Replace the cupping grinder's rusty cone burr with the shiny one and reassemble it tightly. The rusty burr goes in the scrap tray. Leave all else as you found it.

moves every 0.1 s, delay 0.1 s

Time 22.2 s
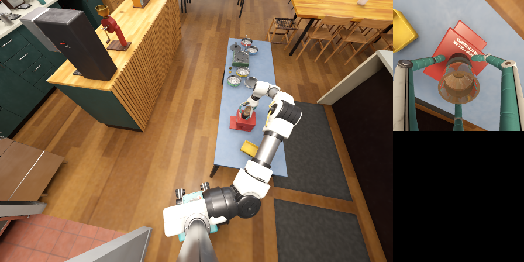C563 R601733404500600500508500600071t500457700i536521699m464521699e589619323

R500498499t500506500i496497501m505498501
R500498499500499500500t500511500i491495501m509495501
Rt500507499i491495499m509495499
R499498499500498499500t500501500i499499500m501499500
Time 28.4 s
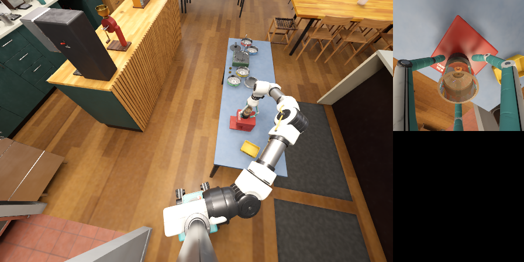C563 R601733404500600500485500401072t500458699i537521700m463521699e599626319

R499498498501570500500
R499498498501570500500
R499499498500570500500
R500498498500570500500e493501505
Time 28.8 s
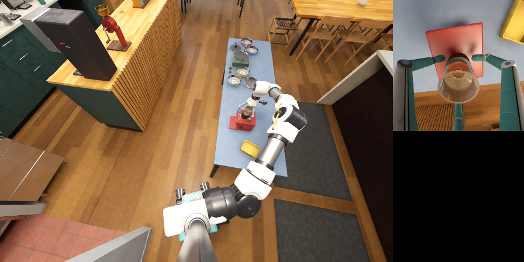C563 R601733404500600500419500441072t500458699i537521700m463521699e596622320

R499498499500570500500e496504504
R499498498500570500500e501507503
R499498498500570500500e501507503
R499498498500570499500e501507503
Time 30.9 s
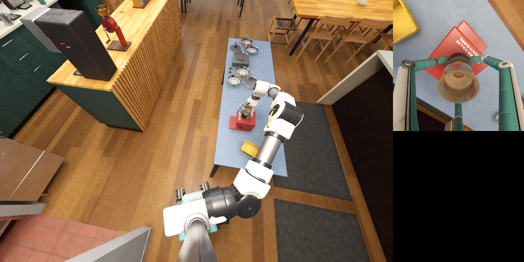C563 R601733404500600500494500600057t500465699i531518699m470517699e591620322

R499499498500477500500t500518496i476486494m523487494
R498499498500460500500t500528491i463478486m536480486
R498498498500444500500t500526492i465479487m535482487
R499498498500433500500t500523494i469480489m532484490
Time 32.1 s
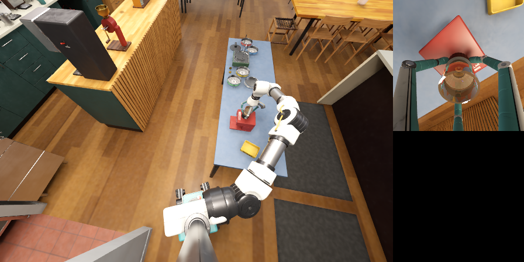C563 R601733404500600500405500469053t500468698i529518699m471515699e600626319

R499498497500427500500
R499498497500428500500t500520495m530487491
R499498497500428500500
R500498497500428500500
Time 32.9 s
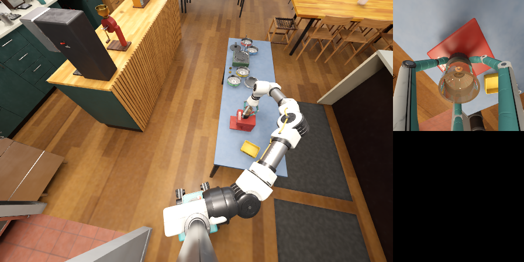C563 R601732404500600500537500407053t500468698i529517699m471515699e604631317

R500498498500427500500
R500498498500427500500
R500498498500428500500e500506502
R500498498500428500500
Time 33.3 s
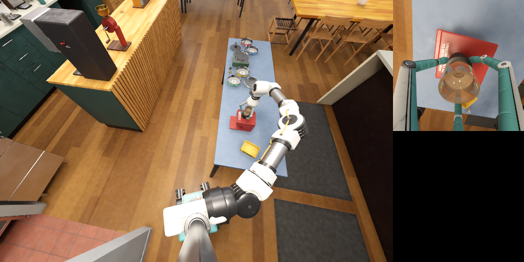C563 R601732404500600500593500464053t500468698i529517699m471515699e606634317

R500497499500430500500
R499496499500441500500i471482490e497501502
R499495499500457500500e496500503
R499494499500475500500
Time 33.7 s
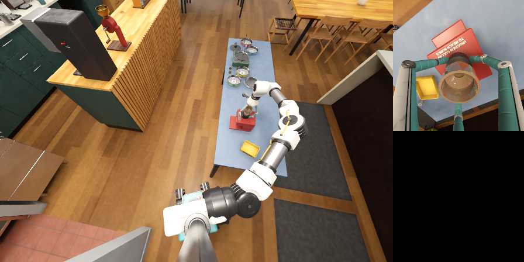C563 R601733404500600500591500540053t500467698i530517699m472516699e606635317

hold
hold
hold
Ri470483490
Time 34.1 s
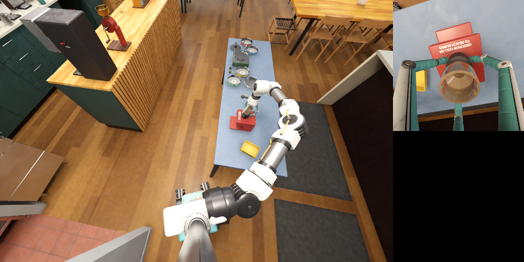C563 R601731404500600500580500559053t500468698i530517699m472516699e606633317

hold
R499495498
R499488498
R499478498501501500500
R499466498500503500500
R505463493500509500500
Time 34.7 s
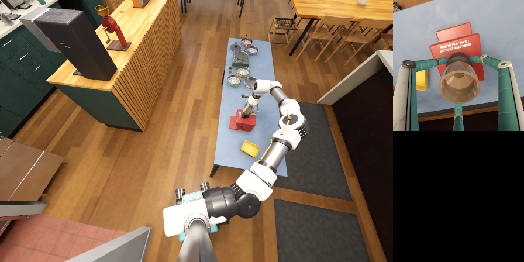C563 R601729404500600500581500559053t500468698i530517699m472516699e606632316

R516469486500516500500
R530485476500521500500i470484490
R543502468500524500500
R551514462500526500500
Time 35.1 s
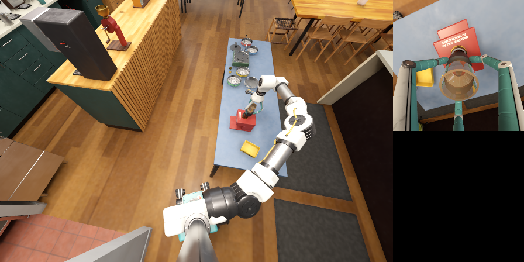C563 R606719401500600500588500547053t500468698i530517699m472516699e609627312

R555520460500526500500
R555522460500526500500
R553523460500526499500
R549526463500526499500
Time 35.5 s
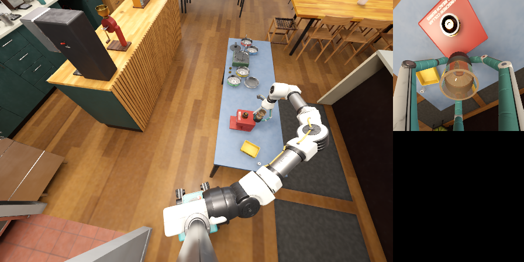C563 R623725389500600500598500520053t500468698i530518699m472516699e620630301

R543529467500526499500
R536534472499526500500
R529539477499526500500
R521545483500526499500
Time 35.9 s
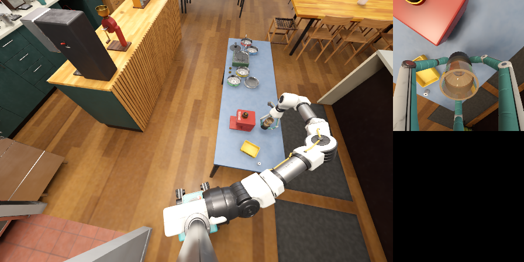C563 R638735379500600500599500490053t500468698i530518699m472516699e627636292

R513549488500525499500
R506552492501525499500
R502554495500524499500
R500547497501520499500
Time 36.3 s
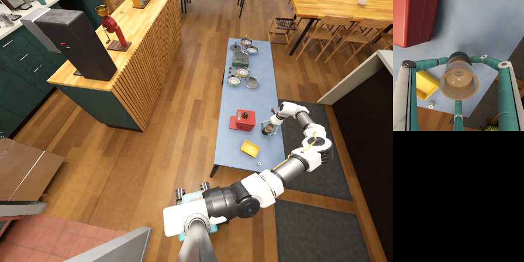C563 R644751375500600499592500462053t500468698i530518699m472516699e627642293

R499534498501513500500
R498520498501507500500
R498510498t500519496m529485490
R498504498e496505507
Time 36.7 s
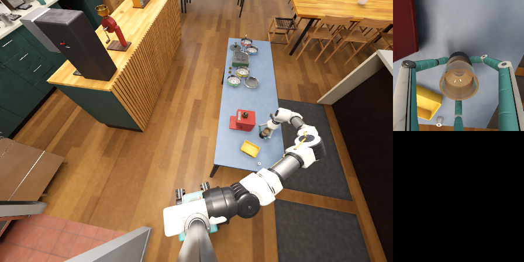C563 R644765374500600500584500445053t500468698i530518699m472516699e625647298

Re497505506
R499503498t500520496i468481489m529483490
Rt500520495i467480488m530483489
R499503498
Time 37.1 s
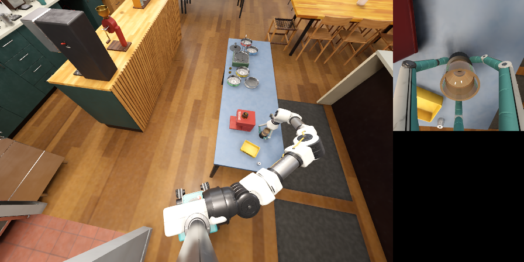C563 R645766375501600500583500445053t500469698i530518699m472517699e625647300

Ri468481489m530483490
R499499499t500521495i466480488m532482489
hold
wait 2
R499499498
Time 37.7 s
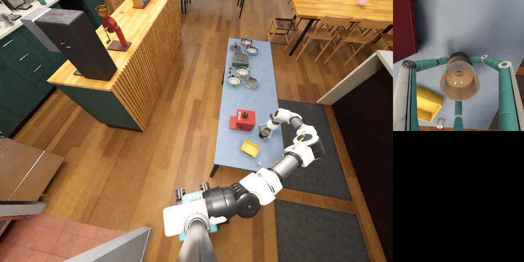C563 R645766375500600500583500445053t500468698i530518699m472516698e625647299

R499498498
R499498498
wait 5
R499498498
hold
R499499498t500514497i477486493m522489494
R498501497500500500500t500503499i495497499m505497499
R498503497t500499500i501500500m499500500
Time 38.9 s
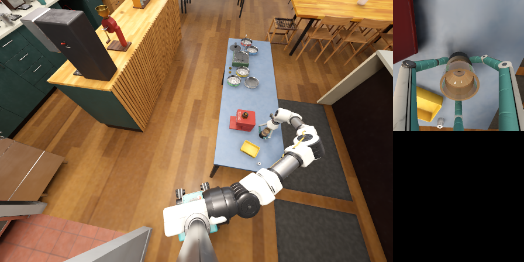C563 R645765375500600500583500445054t500468698i530518699m472516698e625647299

Rt500499500i501501500m499501500
R498499497500502500500t500498500i501501500m499501500
R498487497500505500500t500498500i501501500m498501500
R498471497500509500500t500493500i505503500m494503500
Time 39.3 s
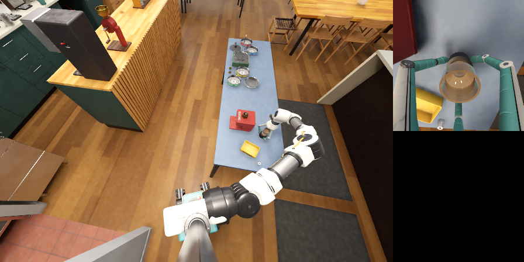C563 R644766375500600500583500444059t500465698i532520699m470517698e625647299

R498453498500514500500t500490501i508504500m491505501
R498441498500519500500t500491501m492505501
R498434498500522500500i503501500
R497434498500523500500i501500500
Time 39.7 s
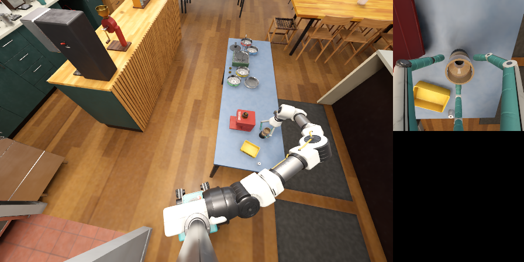C563 R644752375500600500572500431078t500455699i540524699m461522699e626641295

R494437500500524500500
R490443504499524500500t500499500
R483451508499524499500
R476459514499523499500
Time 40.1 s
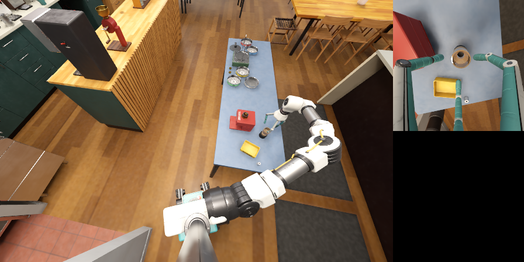C563 R642733376500600501551501414079t500454699i540523699m460523699e627632291

R468469518500523500500
R462477523500523500500
R455486528500524500500
R450492532500524500500
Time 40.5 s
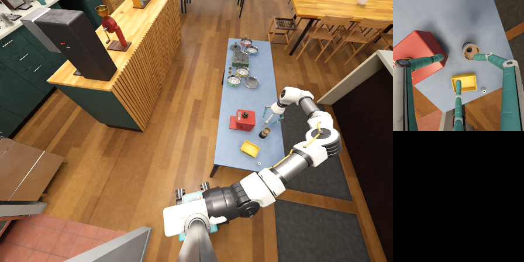C563 R632723383500600500527500404080t500454699i540523699m460523699e621624295

R446496535500524500500
R445497535501523500500
R444498535501523500500
R447499533501522500500
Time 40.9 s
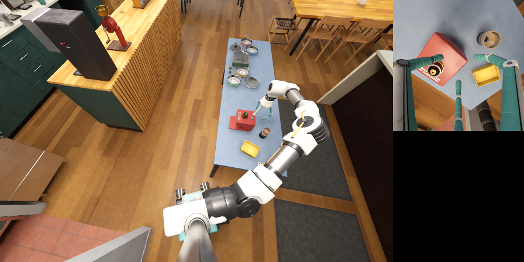C563 R616722394501600500500500400080t500454699i540523699m460523699e611621306

R456504527501521500500
R468509520501518500500
R482512510501514500500
R491512504500509501500
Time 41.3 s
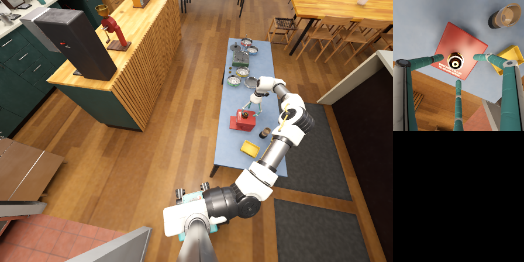C563 R602724403501600500477500403080t500454699i540523699m460523699e601621316

R497508500500505501500
hold
hold
hold
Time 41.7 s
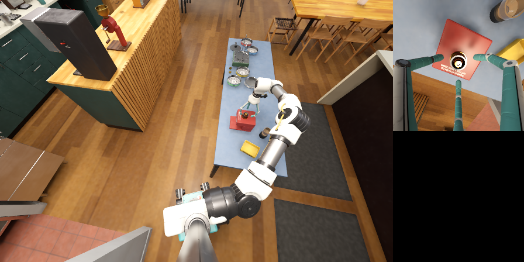C563 R601727404500600500471500404080t500454699i540523699m460523699e599623318

R499513498501507500500t500501500i499499500m501499500
R499525498501513499500t500505500i496497500m504497500
R500526498500513499500
R499515498500508500500t500505500i496498500m504498500
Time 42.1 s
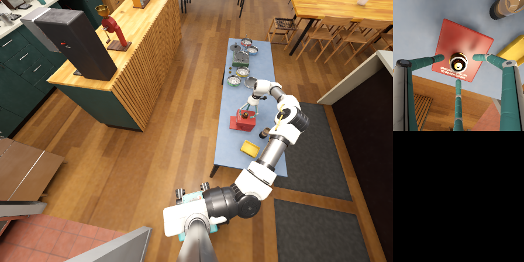C563 R601732404500600500463500407074t500457699i538522699m463521699e599624319

R499504498t500505500i496498500m504498500
Ri494497499m506497499
Rt500514497i482490496m518490496
Rt500503500i497498500m503498500
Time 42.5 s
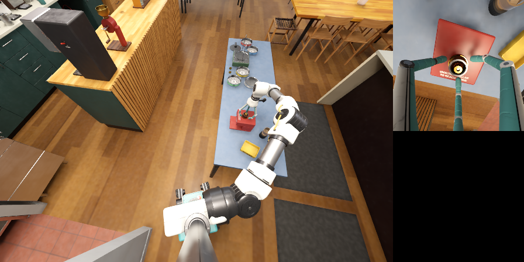C563 R601734404500600500459500409060t500463699i531518699m469518699e598626320

Rt500497501i505502501m495503501
Ri509505502m491506502
Rm496503501
Rt500502500i498499500m502499500
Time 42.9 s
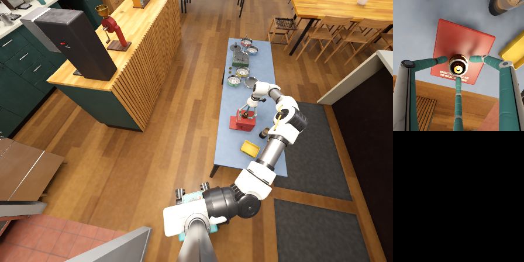C563 R601734404500600500459500409062t500463699i532518699m468519699e598626320

Rt500508500i492496500m508495500
Rt500512500i490494500m510494500
Rt500503500i497498500m504498500
Rt500507498i491495498m509495498
Rt500511497i486492496m514491496
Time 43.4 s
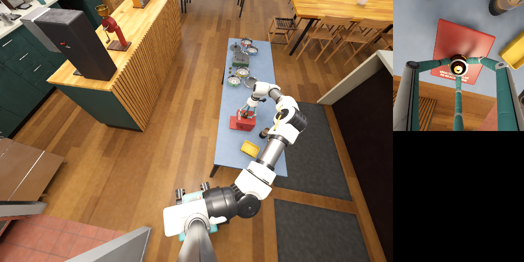C563 R601734404500600500459500409044t500472699i525514699m476514699e599626320

Rt500515496i482490495m518489494
R499492498t500513497
R499485498
R499474498m517491495
R498466498500501500500
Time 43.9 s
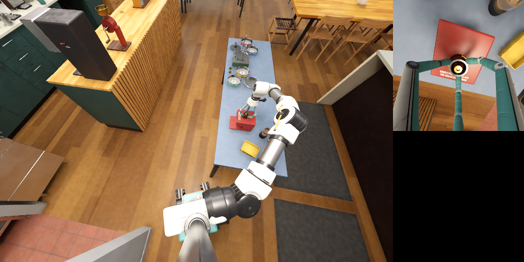C563 R601733404500600500459500409039t500474699i522513699m478513699e598625319

R497458496500506500500
R495454493500513499500
R490466482500520499500
R484484470500524499500e507479483
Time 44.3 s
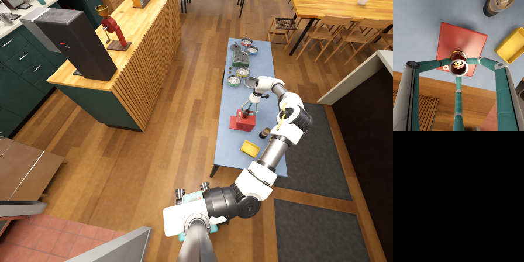C563 R601721403500600500454500411039t500475698i522513699m478513699e598619316

R477508458500525500500e512482479
R474524451500526500500e512484479
R471533446500526500500e508485482
R470536445500526500500e508490485
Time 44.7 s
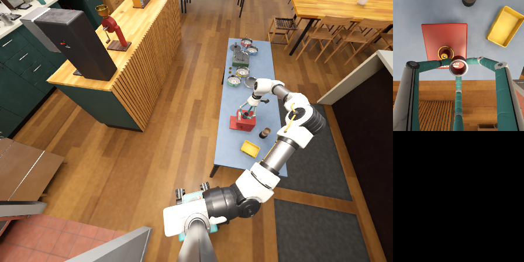C563 R595721392501600500432501427039t500475698i522513699m478513699e601610309

R470537446500526501500e509496488
R472538449500526501500e506499494
R476541455500526501500e501503502
R479544461499526500500e501510507
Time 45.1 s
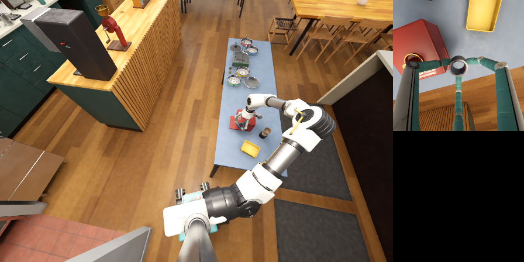C563 R586734376500600501413501450039t500475698i522513699m478513699e603606305

R483547469499526500500e500518514
R487550477500526500500
R492552485500525500500
R496551491500523500500
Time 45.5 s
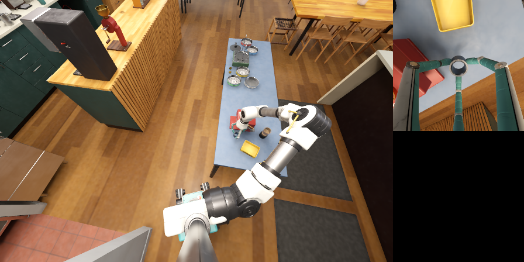C563 R580749365500600500403500478039t500475698i522513699m478513699e601609309

R498541495500517500500
R499528497500510500500
R499515498
R499507499
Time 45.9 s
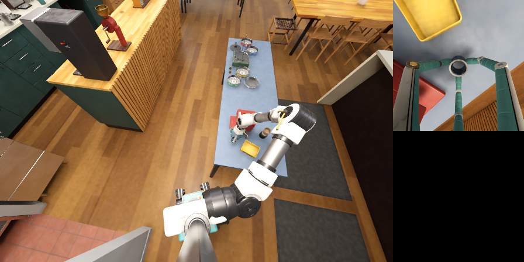C563 R579764362501600499400501499039t500475698i522513699m478513699e597616316

R499503499501500500500
Ri482492494m518491494
hold
hold
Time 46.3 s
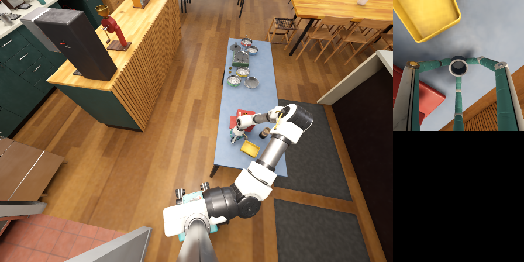C563 R579767363500600500400500500039t500475698i522513699m478513699e597618317

hold
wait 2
R499499500
hold
hold
